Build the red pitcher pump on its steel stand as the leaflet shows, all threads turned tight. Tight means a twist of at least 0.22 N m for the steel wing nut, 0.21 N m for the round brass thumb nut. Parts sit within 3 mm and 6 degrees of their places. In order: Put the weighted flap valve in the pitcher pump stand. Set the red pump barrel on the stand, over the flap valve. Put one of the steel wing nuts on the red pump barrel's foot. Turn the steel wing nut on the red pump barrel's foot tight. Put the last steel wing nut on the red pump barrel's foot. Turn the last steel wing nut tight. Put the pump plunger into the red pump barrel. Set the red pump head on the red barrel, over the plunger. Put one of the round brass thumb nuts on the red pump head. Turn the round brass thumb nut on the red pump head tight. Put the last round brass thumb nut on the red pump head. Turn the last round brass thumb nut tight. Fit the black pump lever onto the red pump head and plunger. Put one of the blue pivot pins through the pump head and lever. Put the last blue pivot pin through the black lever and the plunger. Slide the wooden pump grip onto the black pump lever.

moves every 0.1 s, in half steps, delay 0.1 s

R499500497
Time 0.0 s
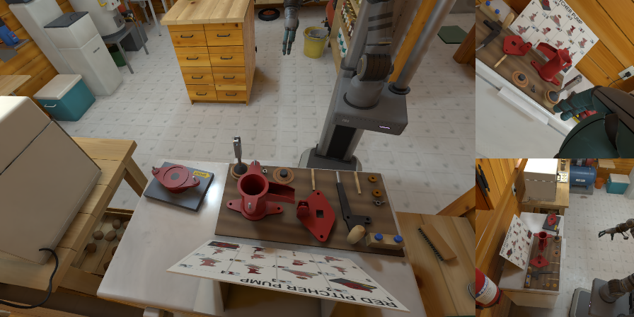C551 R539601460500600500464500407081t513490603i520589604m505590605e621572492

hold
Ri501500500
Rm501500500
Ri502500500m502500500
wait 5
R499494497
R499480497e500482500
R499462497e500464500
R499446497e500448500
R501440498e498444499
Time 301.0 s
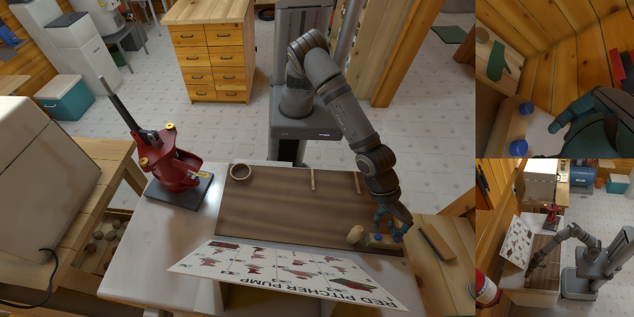C551 R586657307484597480579500439018t512518604i513561605m505537562e539575393

R497546497
R496542499
R497532501497500501500
R497520501
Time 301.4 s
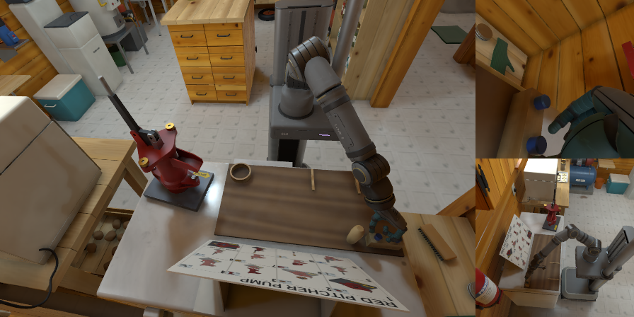C551 R586664306484597480579500439018t512518604i513561605m505537562e539578390

hold
hold
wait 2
Rt500506500i500495500
hold
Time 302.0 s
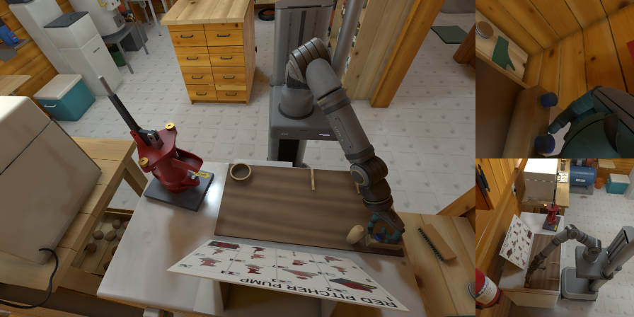C551 R586666306484596479579500439018t512518604i513561605m505537562e540579389

Ri500494500
Rt500504500i500494500
Rt500504500i500494500
Rt500504500i500494500
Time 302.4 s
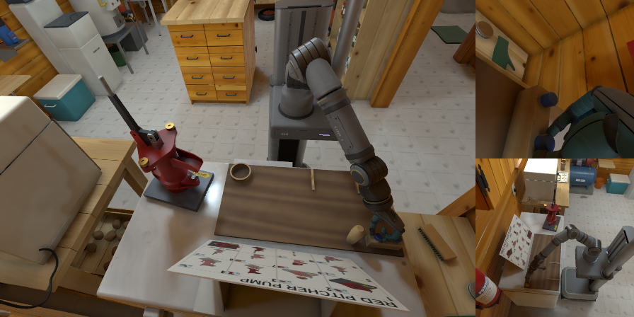C551 R586666306484596479579500439009t512524604i513555606m505536562e540579389

Rt501504499i501494499
Rt502515495i503484494m500500498
Rt503525489i505476488m500500497
Rt503527488i505474487
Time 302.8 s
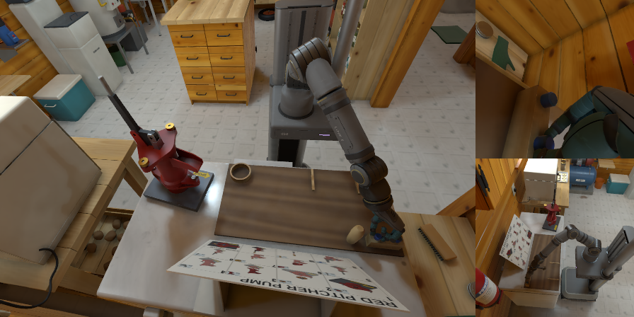C551 R586666306484596479579500439006t513526605i513551606m505537562e540579389

R498490499t502520492i503481491m500500497
R498472499t501511497i502489496
R498456499m500500497
R497446501
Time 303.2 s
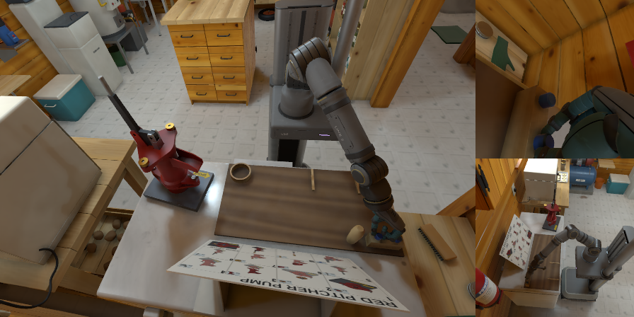C551 R586665306484596479579500439004t512527604i518551605m505537558e540578390

R497440501t503512496m500500497
R494438500501502498500
R483426494501506496500
R466408489501514492500m500501498
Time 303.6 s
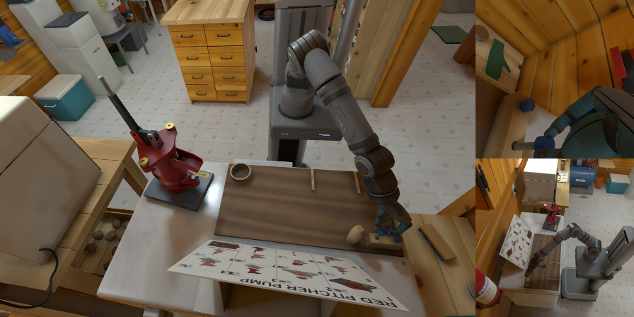C551 R586655306484596479579500439005t513526604i513551605m505537555e539575393

R438392483499526487500
R408388482497540480500
R380396483497554473500
R357408482497564469500
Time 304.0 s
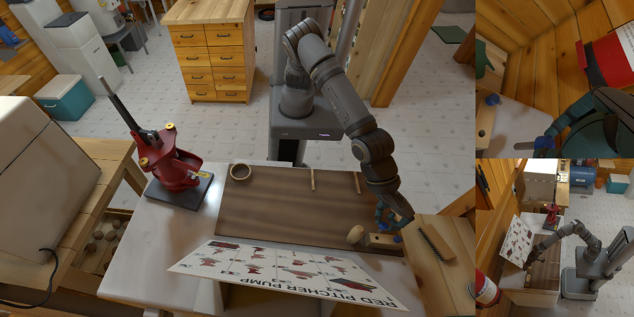C551 R577639304488597480570494429006t513526604i513551605m505538553e535569399

R343416486496570464500
R338422492494572464500
R337424502493570463500
R337426513491570462500
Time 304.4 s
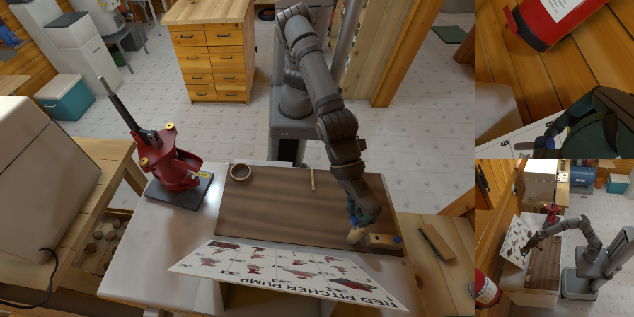C551 R553625302500598481536482409006t513526604i513551605m505538553e531564409

R336426521486568463500
R337426528484568462500
R341428536484566464500
R343428543482566463500
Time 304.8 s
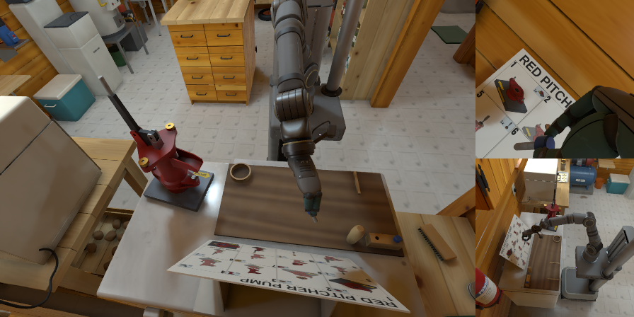C551 R527612304512595472493473404006t513526604i513551605m505538553e529559419

R345428553481564465500
R349428561479562464500
R352430568477560466500
R355430573474558467500
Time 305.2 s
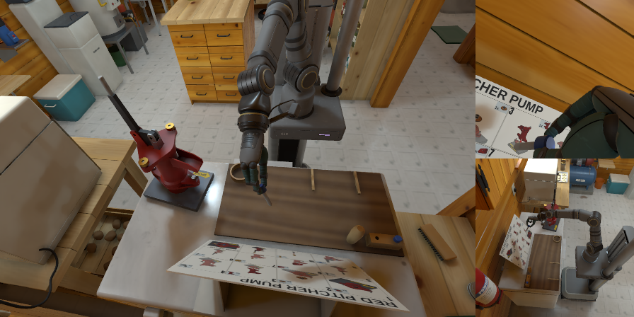C551 R501600312518588456453469417006t513526604i513551605m505538553e531556427

R360432582473558469500
R365432590473556469500
R375434600471554470500
R378434608469552473500
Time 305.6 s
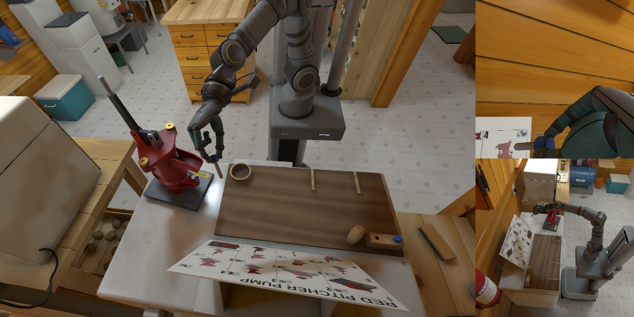C551 R477588324516577438423470443006t513526604i513551605m505538553e535555432

R384436614469552475500
R387436618469550475500t502514496i502488496
R392438622466548477500t502512496i501489496m500500499
R399438626465546478500
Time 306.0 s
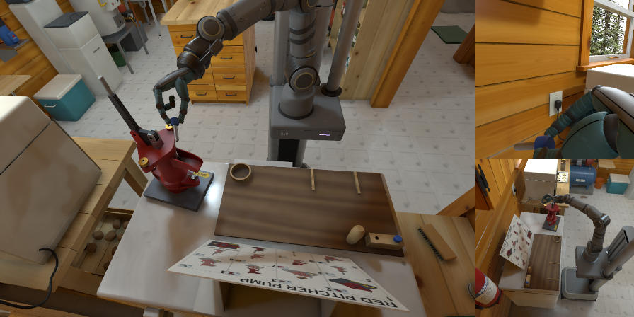C551 R457577343506562422407476474006t513526604i513551605m505538553e540553436

R408440632465544480500
R414440637466542483500
R419446636465540485500t501513496i502487496
R425456630467538485500t501512496i502489496
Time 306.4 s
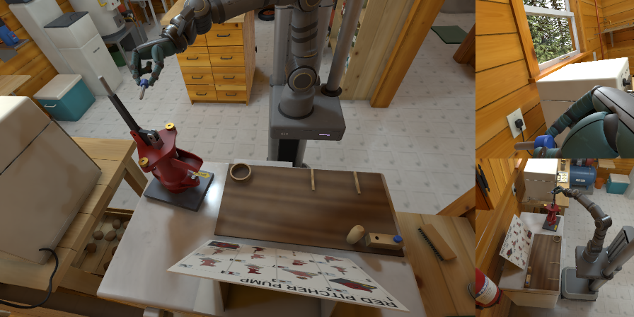C551 R441566364491545411401486503006t514526604i513551605m505538552e542553437

R432480611471534487500
R444512586478528490500
R458556555484520492500
R469602527491512496500
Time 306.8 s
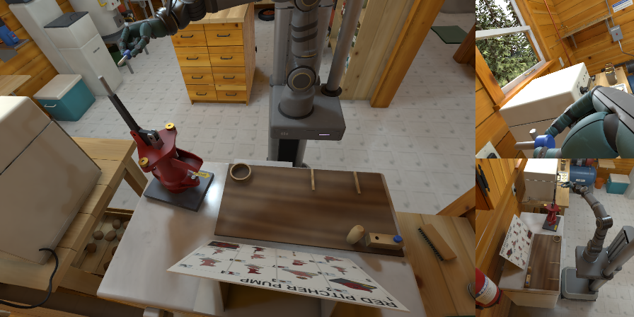C551 R429561384476531408403496524005t513526604i513552605m505538552e542553439

R477640504494508498500
R481664493496506499500
R484670485t501514495i502485495e439512509
R486668486498504499500t502517494i503483493e425518512
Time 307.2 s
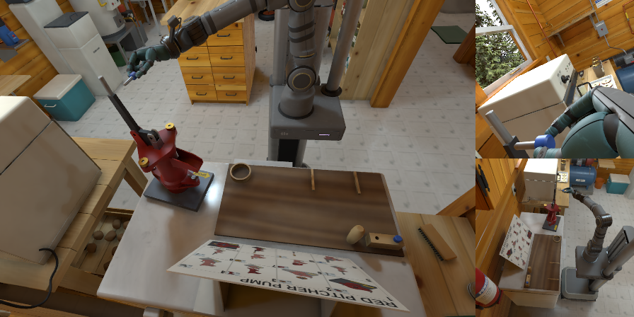C551 R424580387472527408404499529005t513527604i513552605m505538552e537554439

R487646489498504499500t502520493i504480492
R490616492t502522491i504478490
R494576493t503524490i505476489
R497540497t502523491i504478490
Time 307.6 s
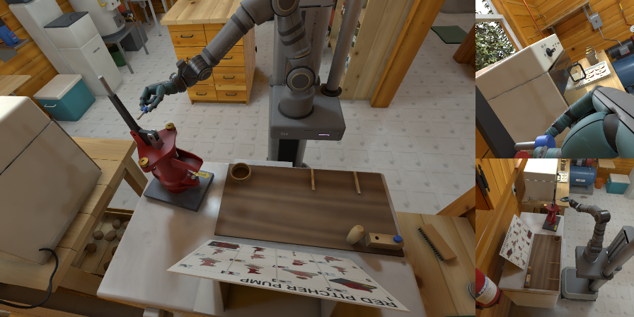C551 R422606385470525408405500531005t513527604i513551605m505538552e525557441

Rt501515495i502485494
Rt501511496i502489496
hold
hold
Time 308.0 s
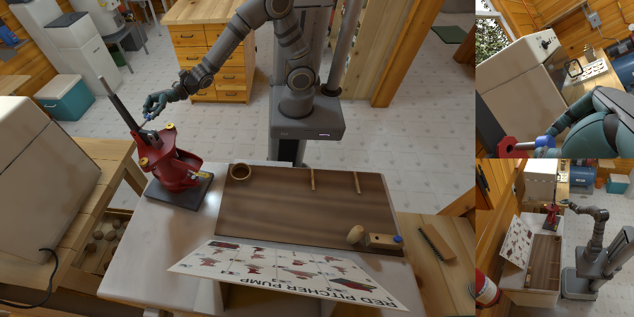C551 R421611385470526408405500531005t513527604i513551605m505538552e522558441

hold
hold
R501500496
hold
hold
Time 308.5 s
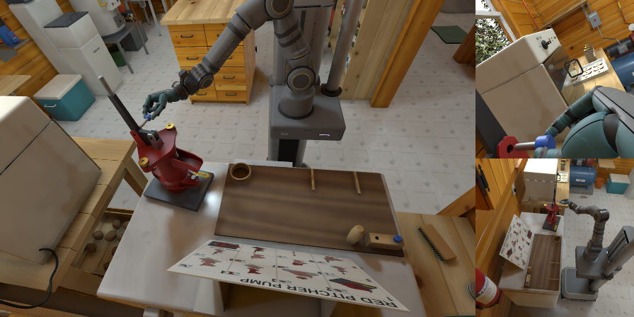C551 R421611385470526408405500531005t513527604i513551605m505538552e522558441

hold
R500500494500502500500
R500500489503502499500
R499500487
R497500486503502499500
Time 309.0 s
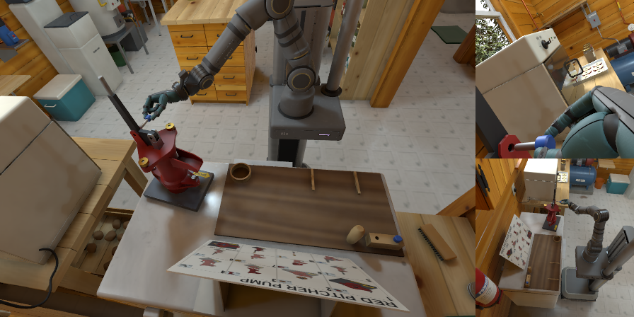C551 R421611384469526408405500532005t513527604i513551605m505538552e522558440

R497500486
R497500484
R496500483
R495500485
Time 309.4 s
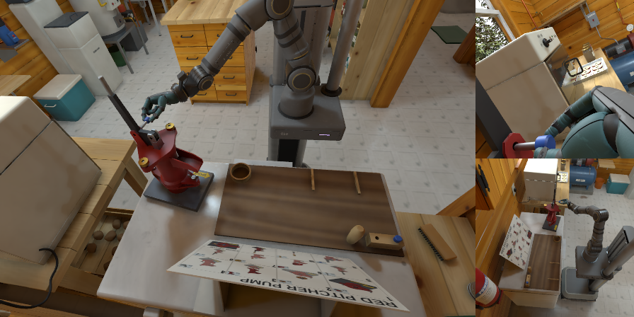C551 R421611382469527409405500533005t513527604i513551605m505538552e522558440

hold
R498498493
hold
hold
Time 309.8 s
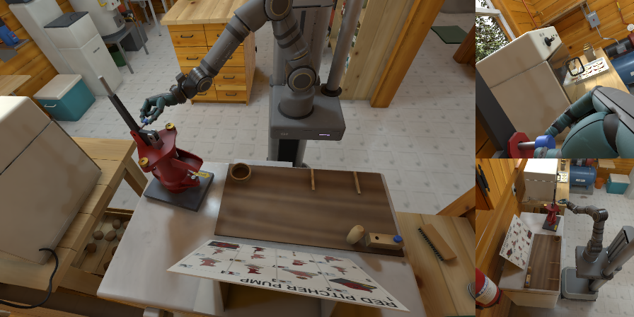C551 R420611380469527409405500533005t513527604i513551605m505538552e521558439

R501500498
hold
hold
R498500493
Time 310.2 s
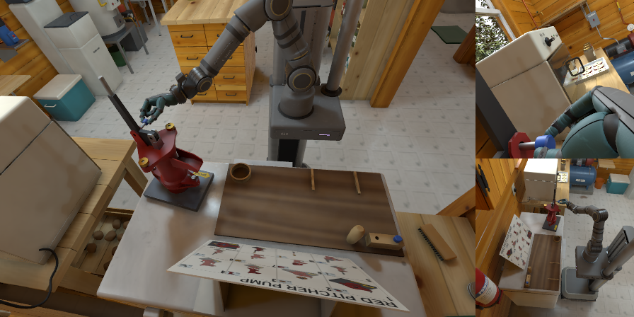C551 R420611380469527409405500533005t513527604i513551605m505538552e521558439

R495500485
R493500478
R492500476
R492500476
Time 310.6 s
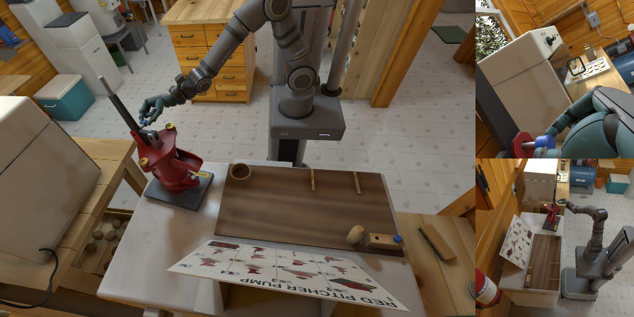C551 R420611378469527409405500533005t513527604i513551605m505538552e520559439

R494500476
R494500481
R496500483
hold
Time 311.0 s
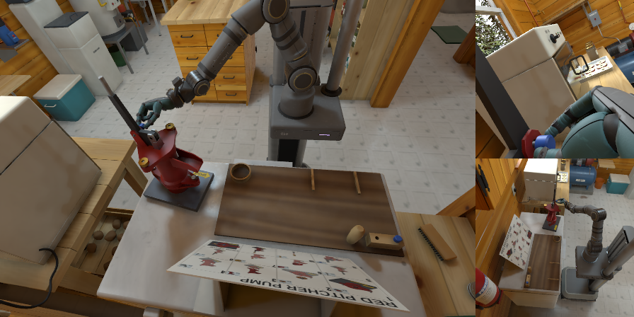C551 R419611374469527409405500533005t513527604i513551605m505538552e519560437

R498500493
Rt502513496i502487495
R500500496t501511497i501488496
Rt501514496i502486495
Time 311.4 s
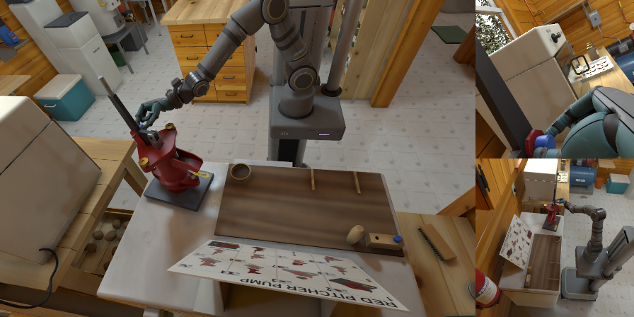C551 R418611374469527409406500533005t513526604i513551605m505538552e518560437

Rt502517494i503483494
Rt501509497i501491497
Rt500499500i500500499
Ri500501500
Rt500498500i500501500
Rt500498500i500502500
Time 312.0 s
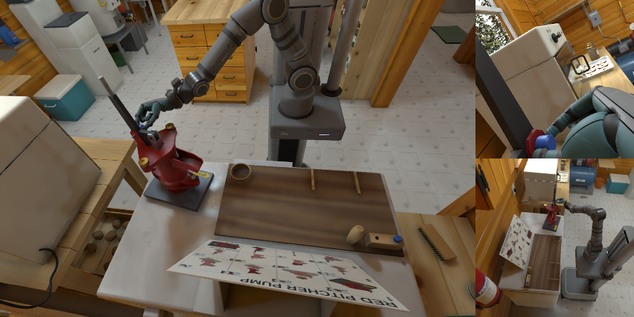C551 R418611373469527409405500533008t513525604i513553605m505538552e518560437

Rt500497500i500502500
Rt500494500i500507500m500499504
Rm500499505
Rm500500505
